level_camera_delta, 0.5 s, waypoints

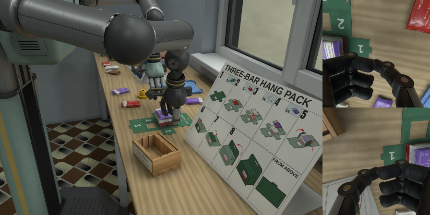R 39 449 835, -3 99 14, -27 -14 95, 0, tips 0 -1 144, 23 11 108, 0 12 109, -23 11 108. L -27 450 1067, 4 99 -14, -27 15 95, 0, tips 0 0 145, 23 -11 108, 0 -12 108, -23 -11 108. Base. Camera 515, 0 43 90, 100 0 0

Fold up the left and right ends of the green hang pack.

R497548506500500500500t500500501i500500500m500499500r500500500 L503550494500501500500t500500500i500500500m500500500r500501500 B500500500
